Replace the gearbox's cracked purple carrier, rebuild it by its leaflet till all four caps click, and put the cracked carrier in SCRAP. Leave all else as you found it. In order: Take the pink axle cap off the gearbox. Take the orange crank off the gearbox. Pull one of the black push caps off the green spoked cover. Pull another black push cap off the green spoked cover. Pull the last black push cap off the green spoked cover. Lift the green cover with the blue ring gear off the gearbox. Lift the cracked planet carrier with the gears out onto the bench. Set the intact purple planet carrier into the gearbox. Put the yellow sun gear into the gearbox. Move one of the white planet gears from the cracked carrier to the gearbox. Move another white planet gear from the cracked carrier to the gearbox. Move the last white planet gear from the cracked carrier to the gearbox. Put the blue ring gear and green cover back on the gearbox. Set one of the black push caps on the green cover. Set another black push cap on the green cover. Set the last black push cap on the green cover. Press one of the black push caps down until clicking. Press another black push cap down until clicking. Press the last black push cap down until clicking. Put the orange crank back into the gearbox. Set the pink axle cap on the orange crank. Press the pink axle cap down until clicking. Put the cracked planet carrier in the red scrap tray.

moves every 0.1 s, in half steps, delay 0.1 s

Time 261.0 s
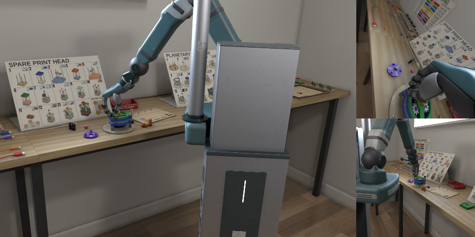C519 R435621597500600500405500531007t516535624i524555625m506558625e518501574

Rt500496500i500504500m500505500
Rt500493500i501511500m500508500
Rt500492500i500511500m500508500
Rt500497500i500507500m500504500
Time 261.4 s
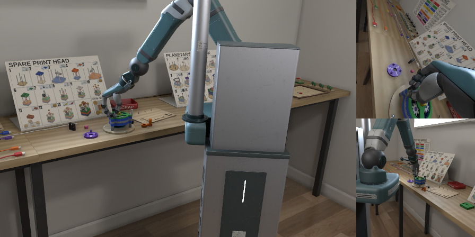C519 R435621597500600500405500531019t515529624i524562626m506564625e518501574

Ri499502500
R500494500
R500484500
R503470502
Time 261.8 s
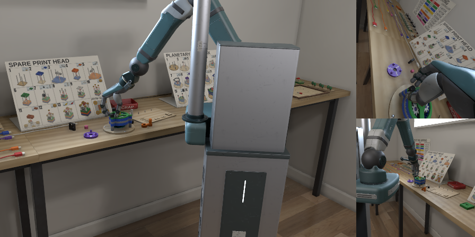C519 R435620597500600500405500531025t515527624i524567626m506566625e519501573

R507456511500502500500
R514460527500506500500
R527478547500512500500
R537496566498516499500
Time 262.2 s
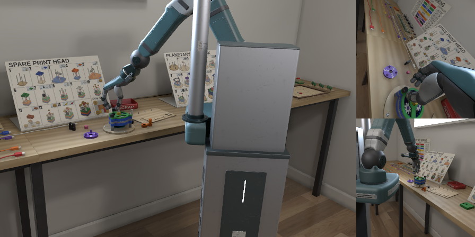C519 R437612600499600500406499534024t515527624i524567626m506566625e525497573

R545504579498520499500
R547508586500520500500
R548510587500520500500
R541524576500518500500
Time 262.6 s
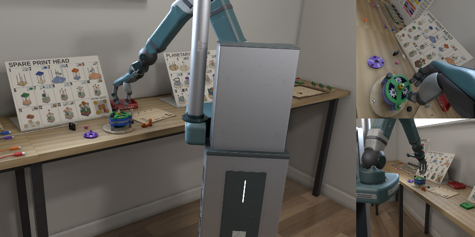C519 R446613616500600500412500547024t515527624i524567626m506566625e528497578

R532546559500514500500
R523566541500510500500
R514574527
R509564515
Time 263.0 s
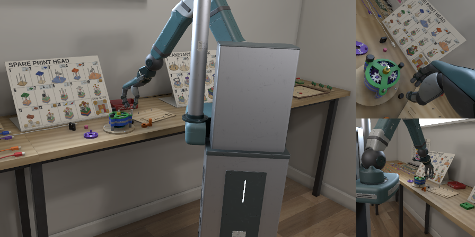C519 R452624627500600499417500556024t515527624i524567626m506566625e522502586

R507544508500502500500
R505524504
hold
hold
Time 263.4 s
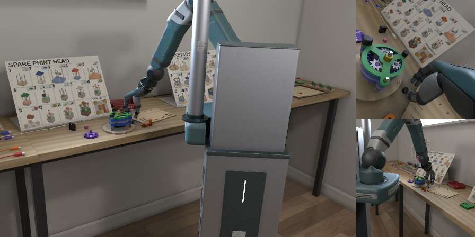C519 R453632629500600499418500557024t515527624i524567626m506566625e518506589

hold
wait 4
R499510494500498500500
R497520490
R499528492500498500500
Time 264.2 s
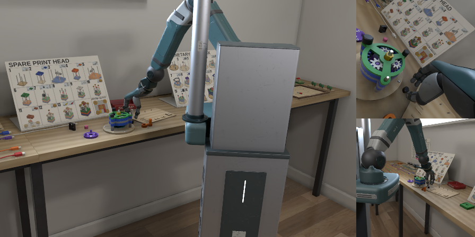C519 R453633628500600500417500556024t515527624i524567626m506566625e517507589

R501528496
R501516498
R500506500
hold
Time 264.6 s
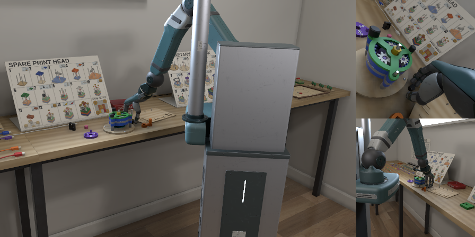C519 R453638627500600500417500555024t515527624i524567626m506566625e515509590

hold
Rt500504500i500494500m500495500
hold
Rt500504500i500494500m500495500
Rt500504500i500494500m500495500
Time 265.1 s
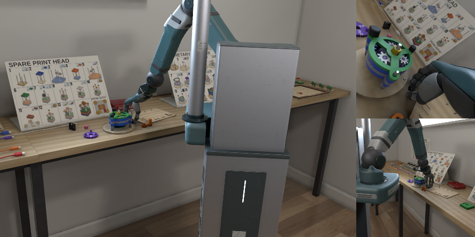C519 R452638627500600500417500555017t516531624i524562626m506562625e515509590

Ri500494500m500495500
Rt499503500i500494500m500495500
Rt500499500i500498499m500495500
Rt500501500i500497499m500499500
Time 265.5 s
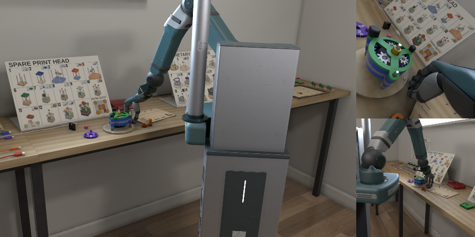C519 R452638627500600500417500555010t515532625i524557626m506557626e515509590

Rt501509498i499495498m500497498
Rt502517495i498492498m500495497
R500498500t502522492i498490496m500492495
R500486500t502520493
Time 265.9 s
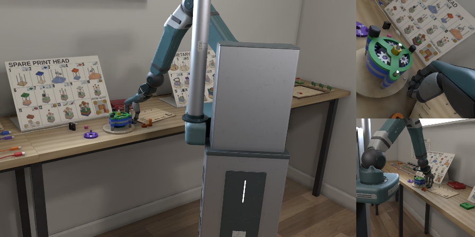C519 R452638627500600500417500555008t516534624i524556626m506556625e515509590

R500470500i497488496m499491496
R501444498i497489496
R501422493500498500500
R500408484500496500500
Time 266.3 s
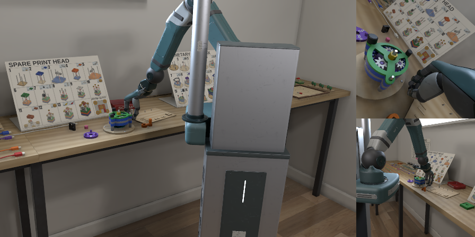C519 R452629627500600500417500555006t516535624i524555626m506556625e522503586

R500412472500494500500
R500434449500490500500
R499462428500486500500
R499492428500486500500
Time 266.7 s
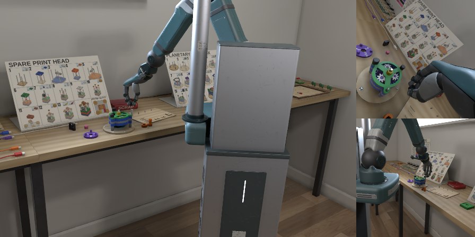C519 R453613619500600500414500550006t515535624i525555626m506556625e532495576

R499516440498488499500
R497530465
R497530485500498500500
R498518496
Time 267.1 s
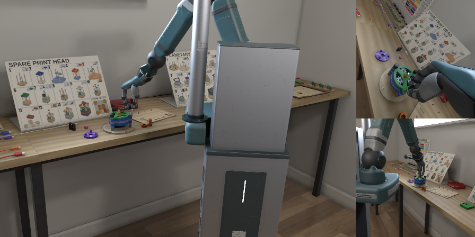C519 R452617609500600500410500544006t515534624i525555626m506556625e529496575

hold
R500500500500500500500
hold
hold
hold
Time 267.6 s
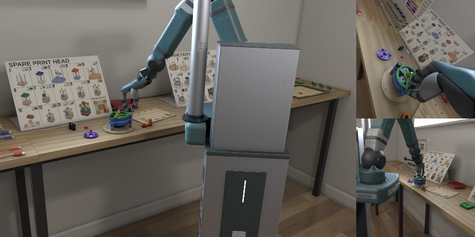C519 R452618609500600500410500544006t515534624i525555626m506556625e529496576

hold
R500504500
R500510500
R500510500
R502508501
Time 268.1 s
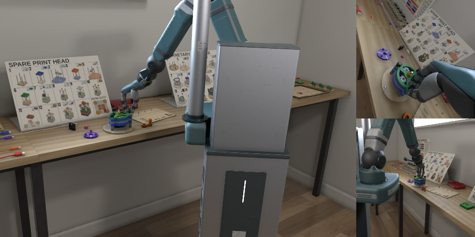C519 R452620609500600500410500544006t515535624i525555626m506556625e528497576

R502506501
R500506500
hold
hold
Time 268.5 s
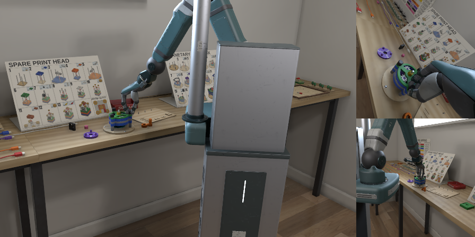C519 R452621609500600500410500544006t515534624i525555626m506556625e527497577

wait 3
Rt501510497i498494498m500496498
Rt500501500i500499500m500499500
Rt500498500i500502500m500502500
Rt500496500i500504500m500504500
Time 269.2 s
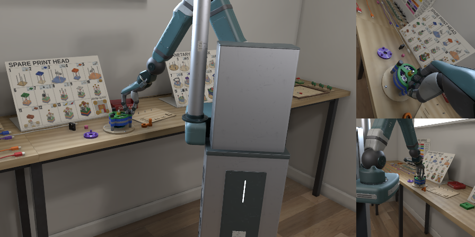C519 R452621609500600500410500544009t515533625i525556626m506556625e527497577

Rt500490500i499514499m500512500
Rt500487500i500517499m500515500
Rt500493500i499511499m500510500
Rt500499500i499503500
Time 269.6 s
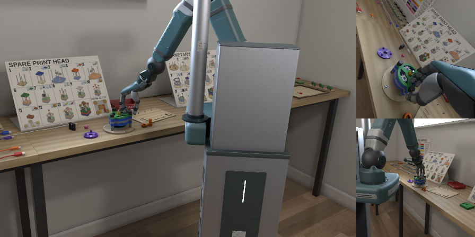C519 R452621609500600500410500544034t515522624i525571625m506570625e527497577

hold
hold
R500494500
R500482500
R500474500
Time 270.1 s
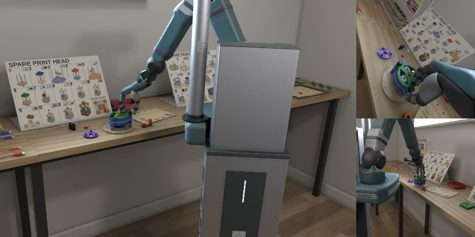C519 R452619609500600500410500544032t515524625i524570625m506570625e528497576

R503472500
R500478500
R500490500
R500498500
